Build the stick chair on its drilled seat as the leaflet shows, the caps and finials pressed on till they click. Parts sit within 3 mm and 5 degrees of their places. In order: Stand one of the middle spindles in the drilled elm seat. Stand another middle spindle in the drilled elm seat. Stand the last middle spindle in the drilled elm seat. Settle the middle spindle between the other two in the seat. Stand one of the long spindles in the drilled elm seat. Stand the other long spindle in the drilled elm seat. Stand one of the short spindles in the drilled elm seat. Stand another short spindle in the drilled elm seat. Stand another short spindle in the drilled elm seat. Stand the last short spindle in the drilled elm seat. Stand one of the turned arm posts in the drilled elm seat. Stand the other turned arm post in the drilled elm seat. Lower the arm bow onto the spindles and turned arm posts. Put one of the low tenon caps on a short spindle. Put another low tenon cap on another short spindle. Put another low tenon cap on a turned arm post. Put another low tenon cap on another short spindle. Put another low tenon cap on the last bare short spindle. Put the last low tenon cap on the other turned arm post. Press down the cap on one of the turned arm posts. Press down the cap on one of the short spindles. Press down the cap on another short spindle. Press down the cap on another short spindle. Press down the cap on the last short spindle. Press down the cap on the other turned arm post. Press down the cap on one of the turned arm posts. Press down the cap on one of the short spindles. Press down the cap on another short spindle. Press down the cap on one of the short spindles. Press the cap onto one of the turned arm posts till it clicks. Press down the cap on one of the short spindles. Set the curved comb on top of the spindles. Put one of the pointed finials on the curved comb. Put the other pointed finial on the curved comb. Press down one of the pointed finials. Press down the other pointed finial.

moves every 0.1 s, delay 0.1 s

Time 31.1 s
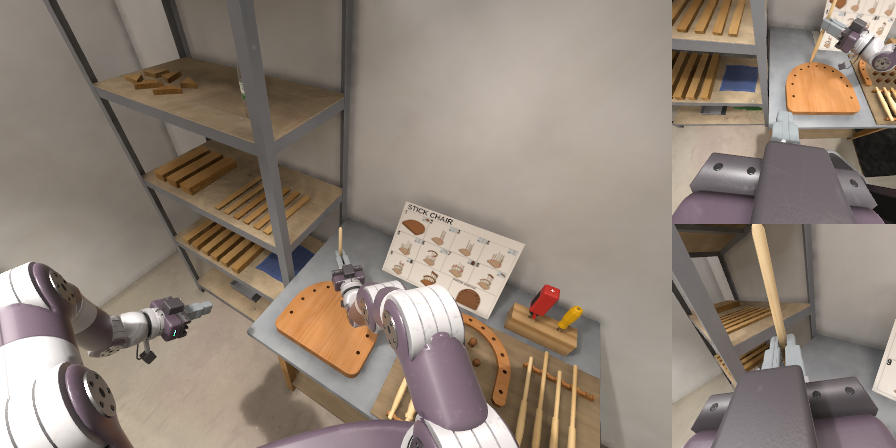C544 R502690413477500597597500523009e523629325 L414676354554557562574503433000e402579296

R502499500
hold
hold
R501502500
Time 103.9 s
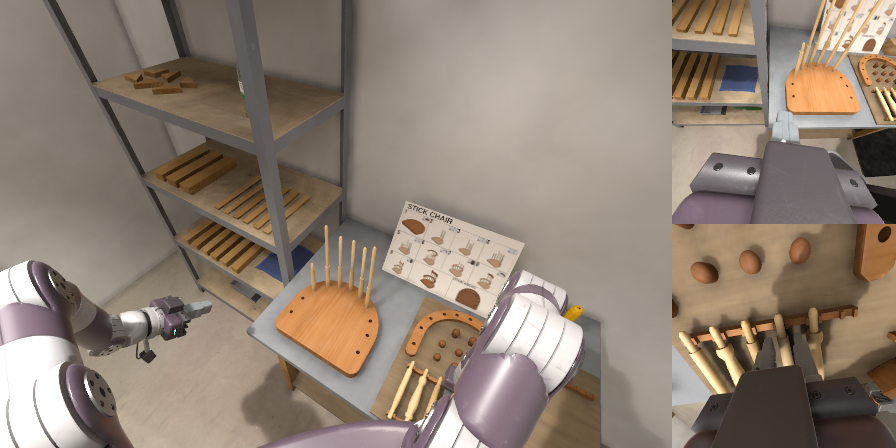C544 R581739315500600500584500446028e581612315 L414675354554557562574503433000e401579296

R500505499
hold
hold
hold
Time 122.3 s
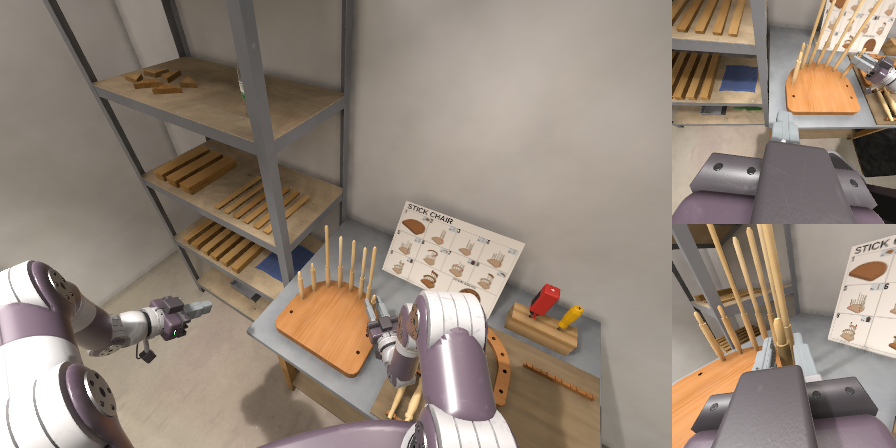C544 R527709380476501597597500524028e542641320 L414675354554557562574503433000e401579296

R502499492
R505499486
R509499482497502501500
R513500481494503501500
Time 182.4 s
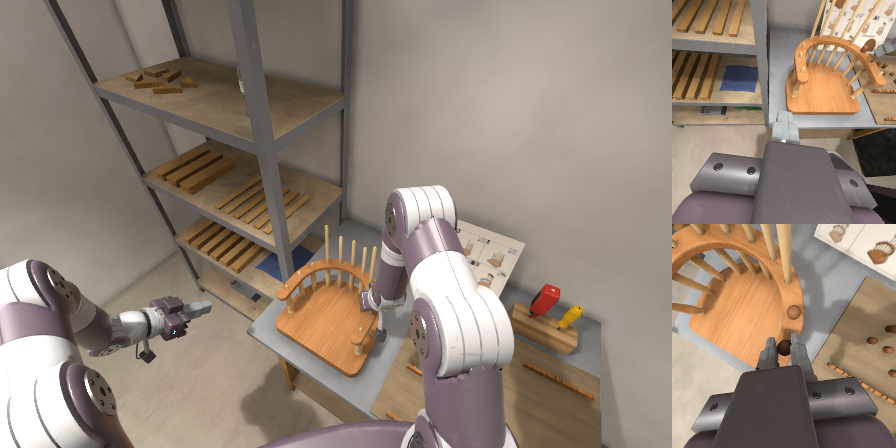C544 R525694365495591542599500512021e529573328 L414675354554557562574503433000e401579296

R502508499
R501509499
R500509499
R500508499
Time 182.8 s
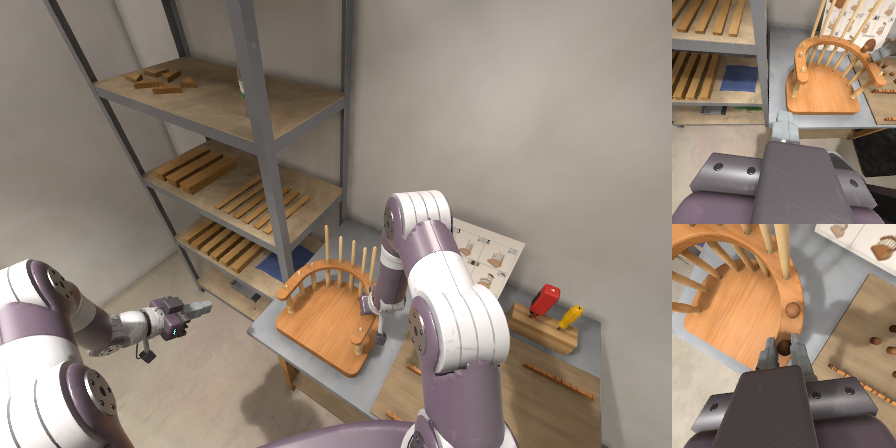C544 R525698364495591542599500512021e529576330 L414675354554557562574503433000e401579296

hold
hold
R501501499
hold
R501501499500500500513
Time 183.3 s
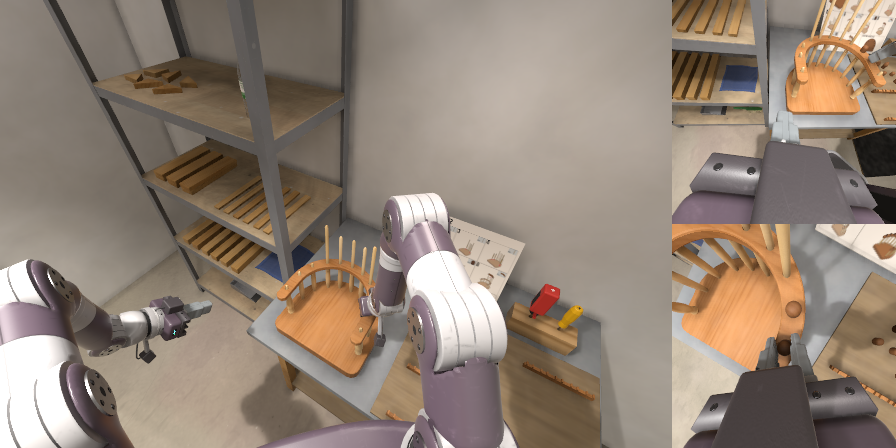C544 R525699365495591542599500512021e529579331 L414675354554557562574503433000e401579297

hold
R501500499
hold
R501497499
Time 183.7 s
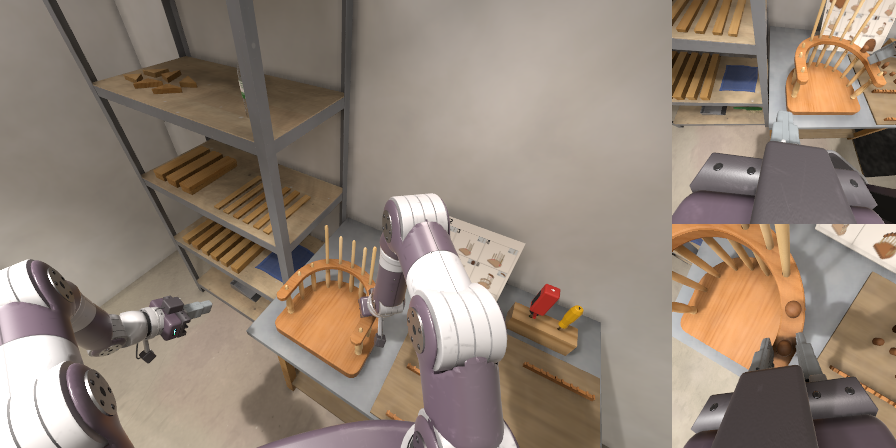C544 R525700364495591542599500512034e529579331 L414675354554557562574503433000e401579296

R501492499
R502486498
R511483495500503500500
R522484491500506500500
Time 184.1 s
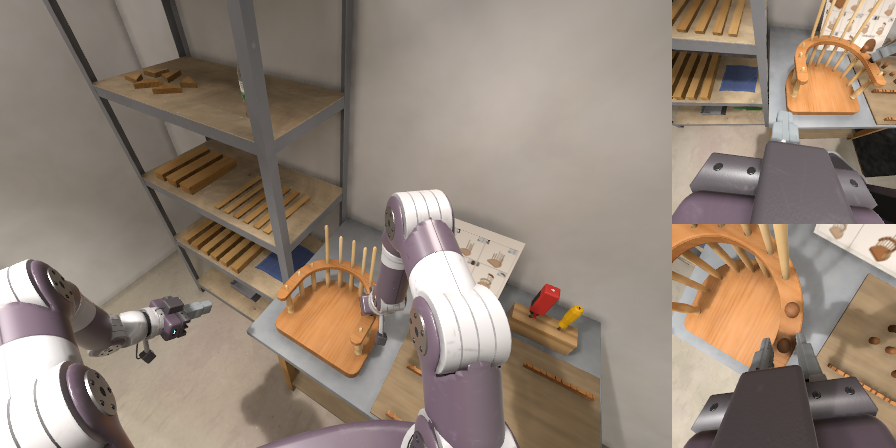C544 R526696364495591542599500511034e530576329 L414675354554557562574503433000e401579296

R534492487500510500500
R544502483500513500500
R549509482500514500500
R549512482500515500500
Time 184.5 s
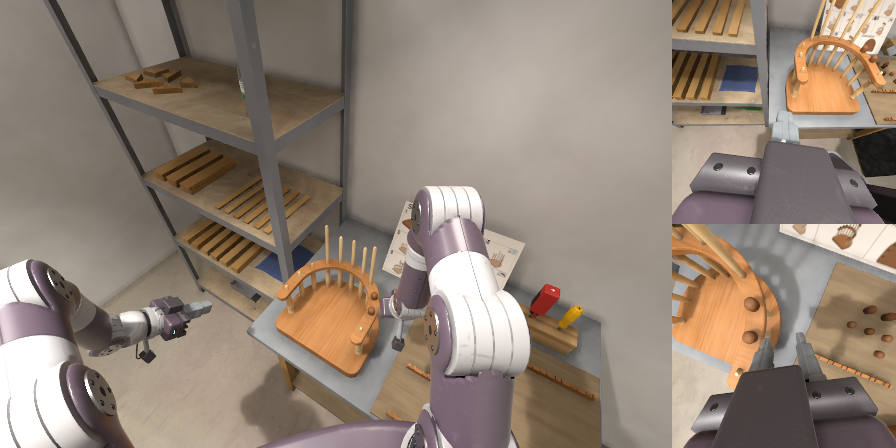C544 R542694358502590543600500495034e539572327 L414675354554557562574503433000e401579297

R548515481500516499500
R547517481500516499500
R546519482500516499500
R545522481500515499500
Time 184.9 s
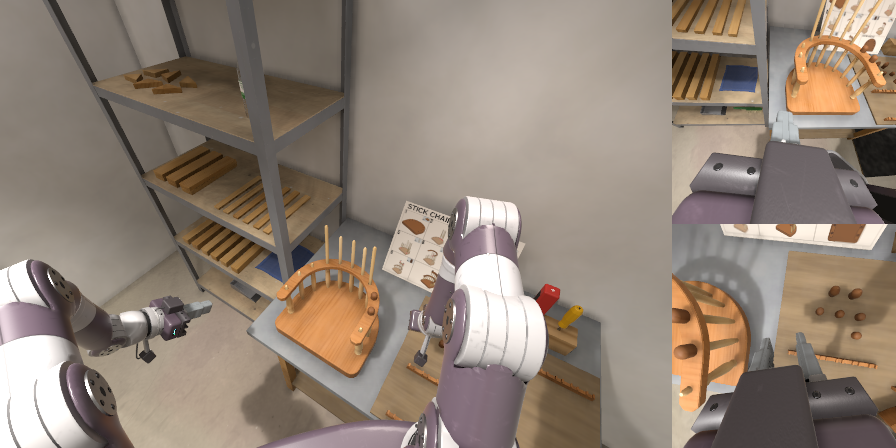C544 R562701350511591541596501472034e554578327 L414675354554557562574503433000e401579296

R544524482500515499500
R543525482500515500500
R541527482500514500500
R540529483500514499500
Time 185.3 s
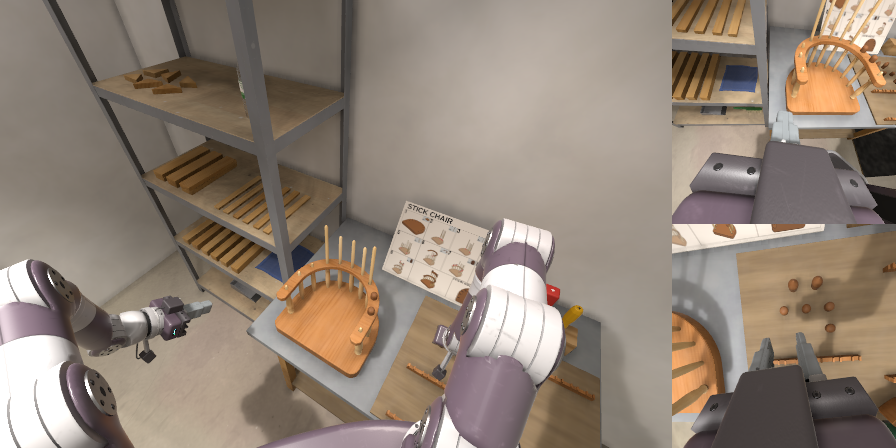C544 R581712342520591537587501451034e570589325 L414675354554557562574503433000e401579296

R539531483500514499500
R537531484499512499500
R533531485499510499500
R526530488500509499500
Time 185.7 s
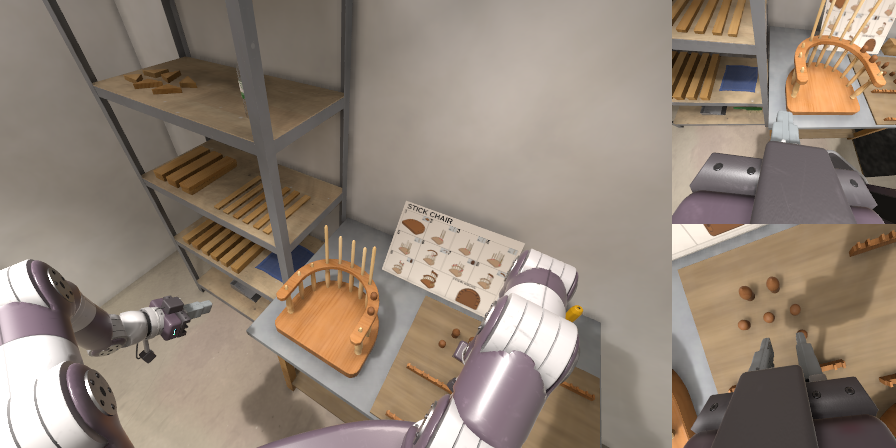C544 R597726335527591532577500436034e583603320 L414675354554557562574503433000e401579297

R515522493
R506514496500502499500
R501506498500501500500
R500501499
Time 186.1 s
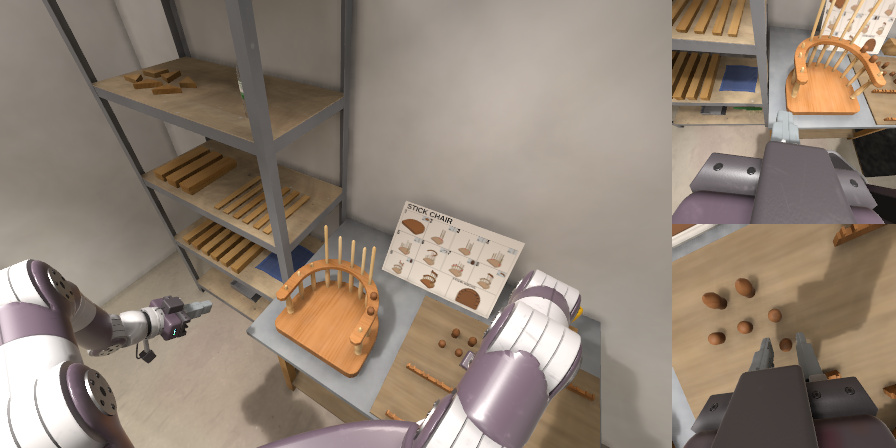C544 R603735333529591530572500431034e588613317 L414675354554557562574503433000e401579297

hold
hold
R499507499
R499514500
R500515500
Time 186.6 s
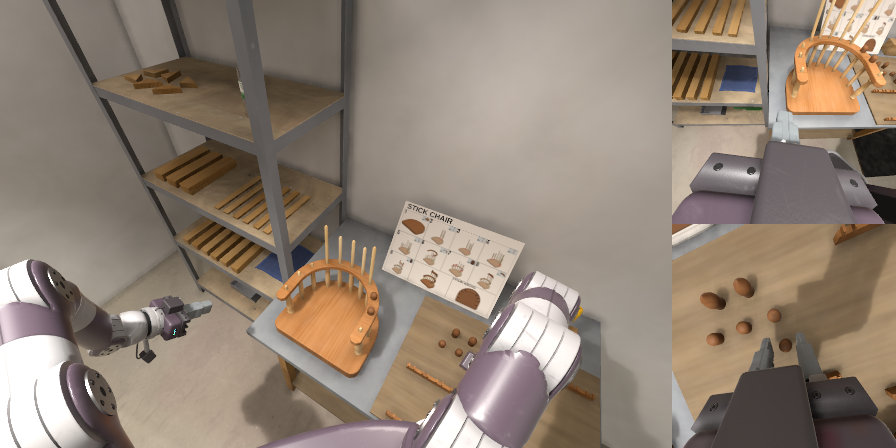C544 R603736333529591530572500431034e588615317 L414675354554557562574503433000e401579297

R500512499
R499507498
hold
R500499499
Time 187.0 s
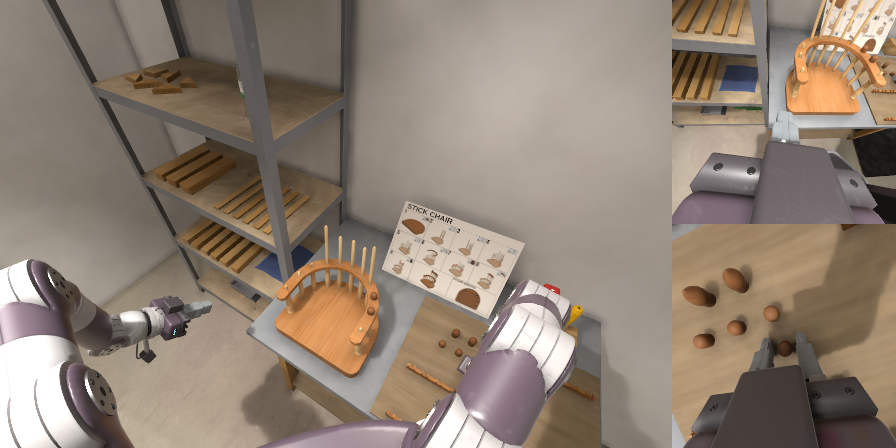C544 R603742333529591530572500431034e588621316 L414675354554557562574503433000e401579296

hold
R500499500500500500466
hold
hold
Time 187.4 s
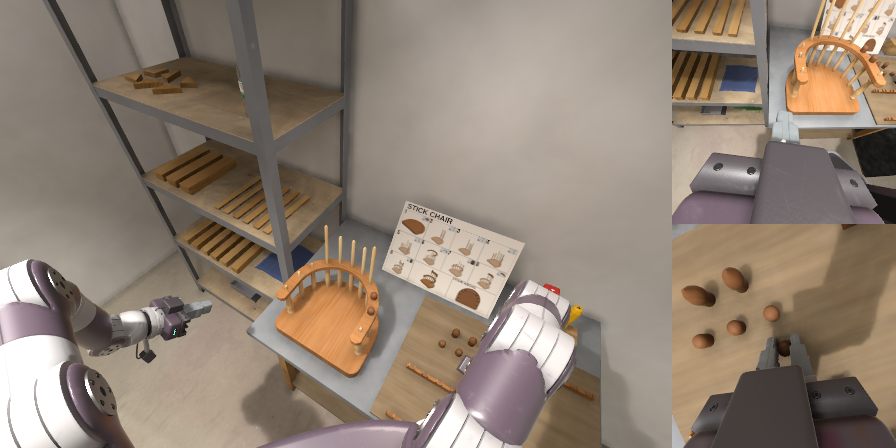C544 R603742333529591530572500431020e588621317 L414675354554557562574503433000e401579297

hold
R500497499
R500491499
R499483499e503484505
R494471500500499500500
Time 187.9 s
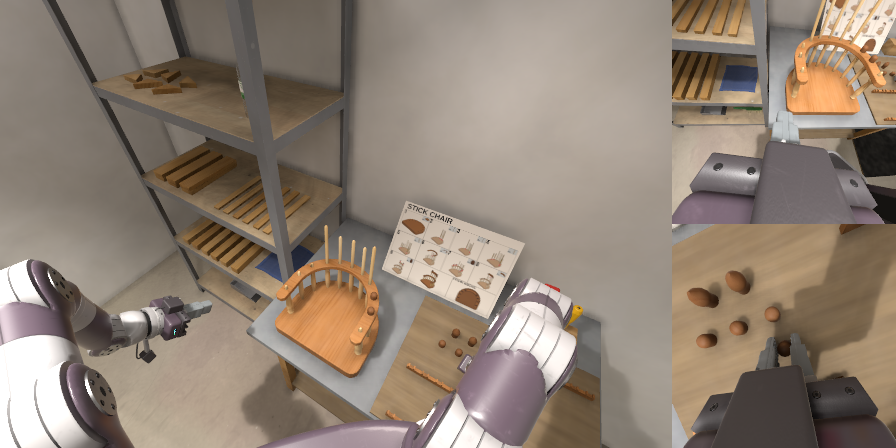C544 R603740333529591530572500431021e588619317 L414675354554557562574503433000e401579297

R488463502500497500500
R476461504500493500500
R465463506500490500500
R459465508500488500500
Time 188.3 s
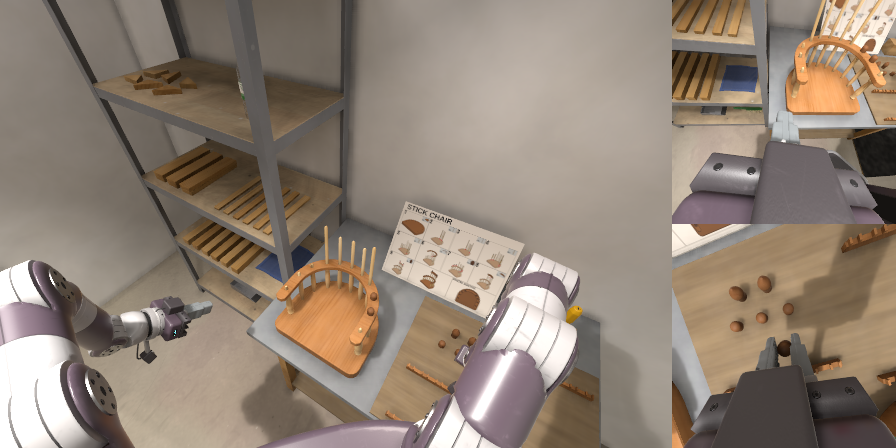C544 R595724335527591532577500436021e585605320 L414676354554557562574503433000e400579297

R456466509500487500500
R455468509501486501500
R453470508501484501500
R452471509500483501500
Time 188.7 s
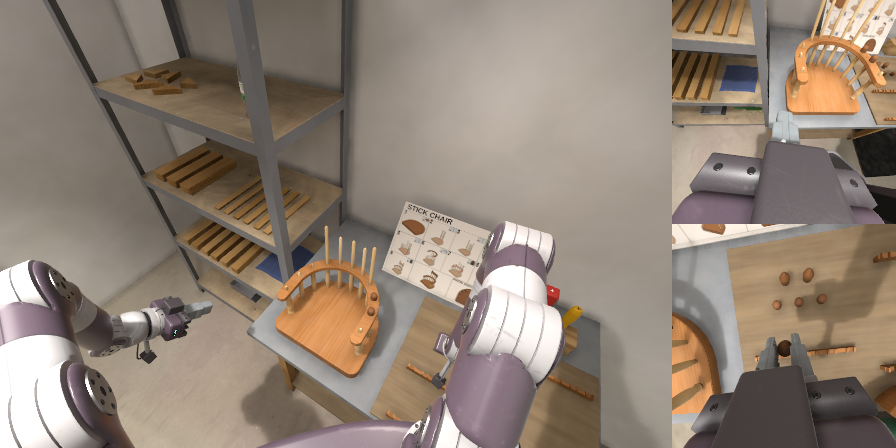C544 R579711338521591536587500450021e571591325 L414676354554557562574503433000e401579297

R451473509500483501500
R449475509500482501500
R448478510500481501500
R447481510500481501500
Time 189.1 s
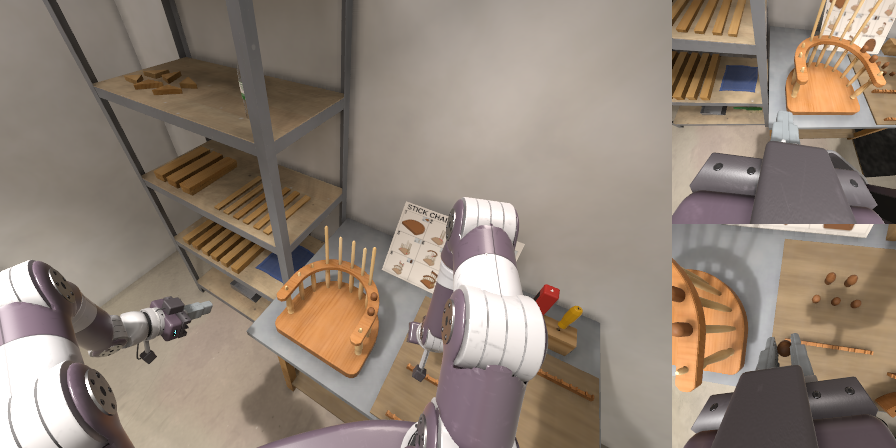C544 R555698343510591541597499477021e553579327 L414676354554557562574503433000e401579297

R446483509501481501500
R445486509500480501500
R446489509500481501500
R450495508500483501500
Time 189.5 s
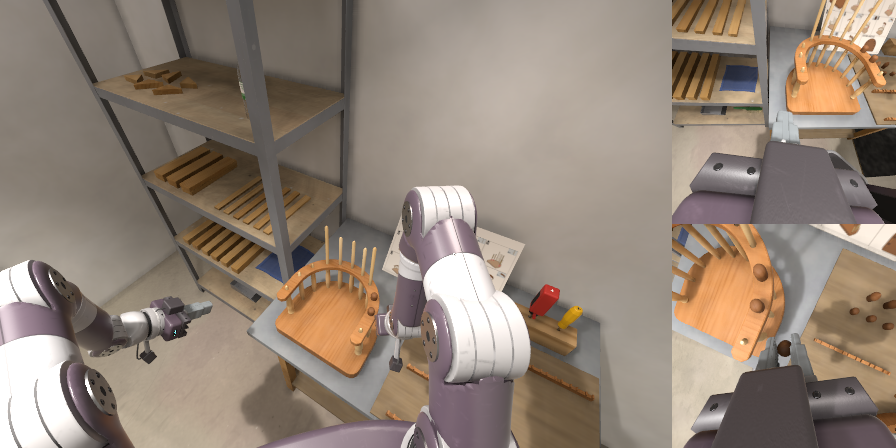C544 R531692348498591542600499506021e535571325 L414676354554557562574503433000e401579297

R457502506500486501500
R473506504500491501500
R488508502500496501500
R497506500
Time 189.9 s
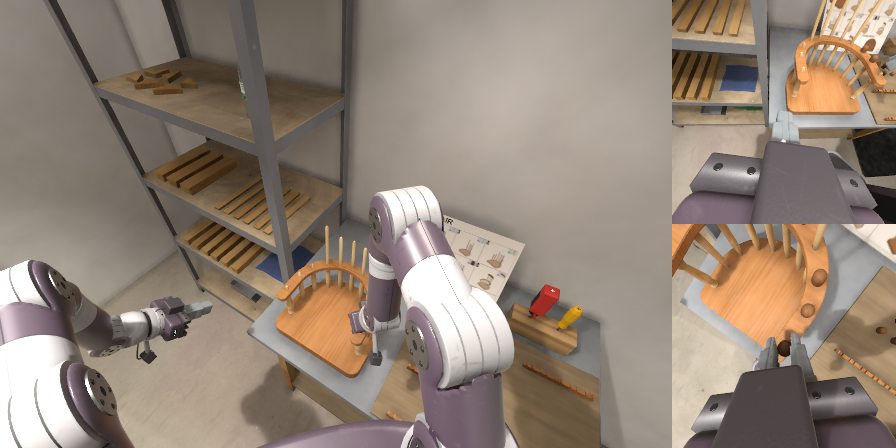C544 R517693350491591541598499522021e523571324 L415676354554557562574503433000e401579297

hold
R501499499
hold
hold
R501503500
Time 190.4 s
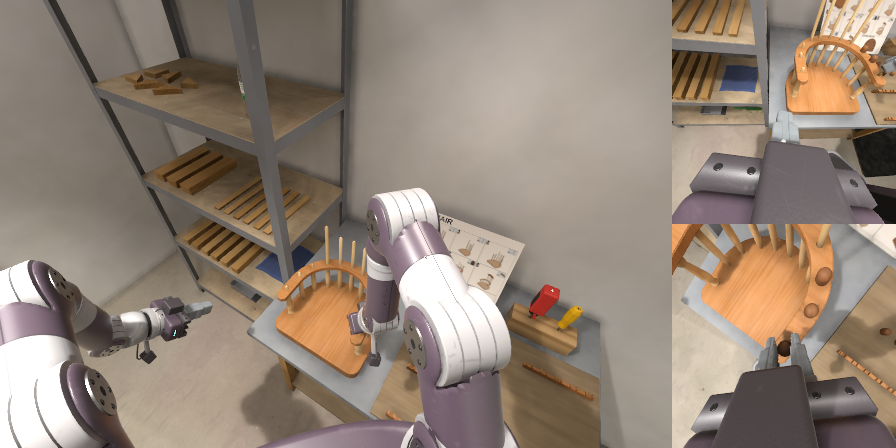C544 R516694351490591541597500523021e522573325 L414676354554557562574503433000e401579297

R501507500
R502509500
R501509499
R501509499
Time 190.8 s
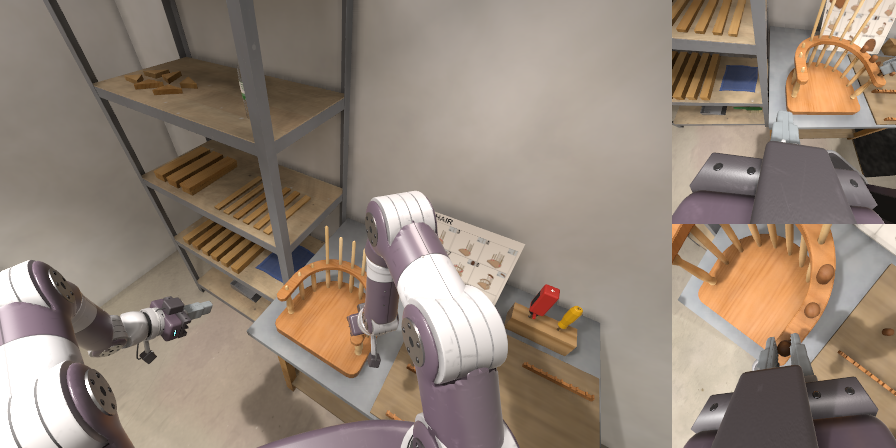C544 R516697351490591541597500523021e522575327 L414676354554557562574503433000e401579297

R501508499
R501504499
hold
hold
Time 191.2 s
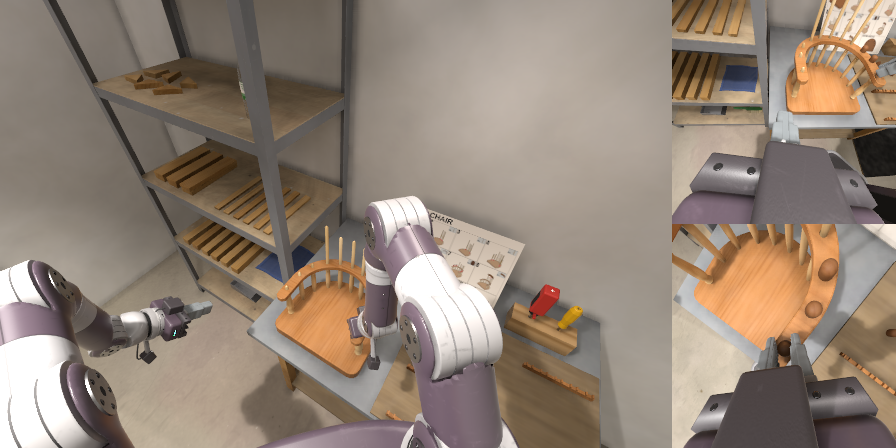C544 R516700351490591541597500523021e522579328 L414676354554557562574503433000e401579297

R501501499
hold
R501501499500500500513
hold
hold
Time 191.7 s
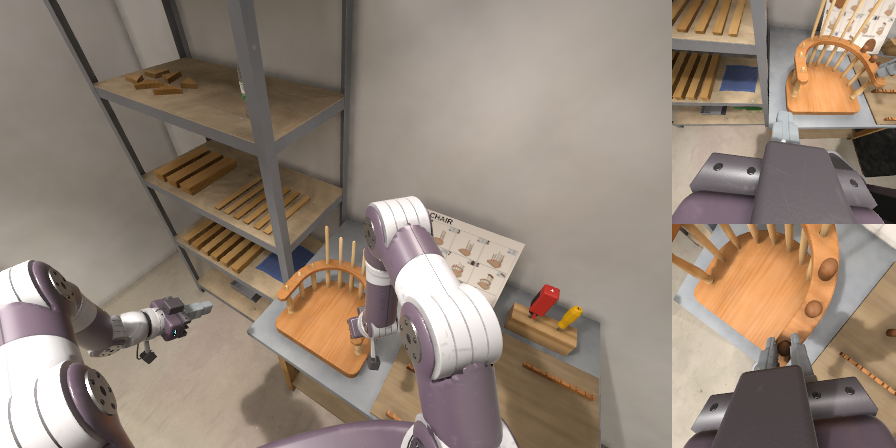C544 R516700351490591541597500523025e522579328 L414676354554557562574503433000e401579297

hold
R500497499
R501491499
R503485499500501500500
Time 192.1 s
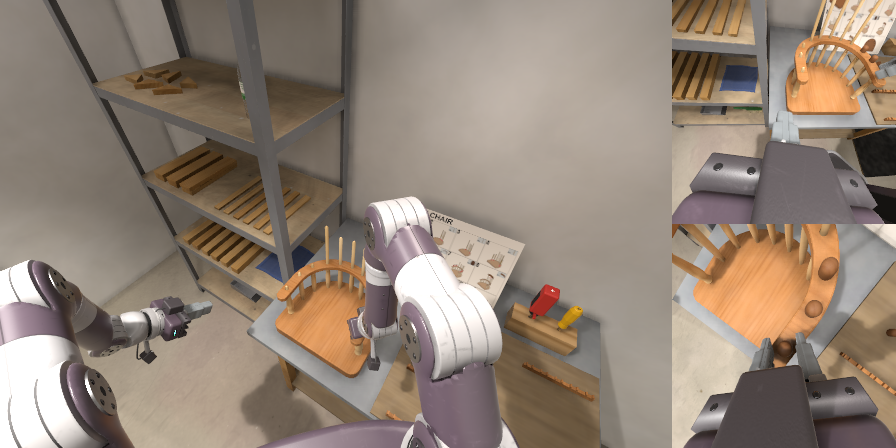C544 R516700351490591541597500523034e521579328 L414676354554557562574503433000e401579297

R513479501500504500500
R526476502500508500500
R540483505500512500500
R550494506500516500500
